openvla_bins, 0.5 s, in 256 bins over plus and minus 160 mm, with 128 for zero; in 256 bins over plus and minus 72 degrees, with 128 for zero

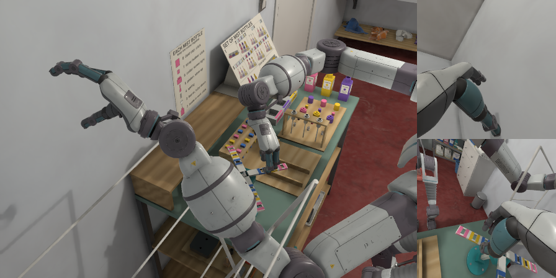R 209 83 1303, 3 76 65, 23 63 -74, 32, tips 21 32 153, 34 84 154, 9 84 154. L -302 -95 824, -96 6 27, 20 80 56, 119, tips 21 14 152, 30 -130 154, 6 -130 154. Camera 1158, -4 -76 -65

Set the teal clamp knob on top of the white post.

128 128 128 128 128 128 136 128 101 129 123 157 129 127 105 98 128 128 128 128 128 128 255 128 128 128 128 128 128 128 128 128
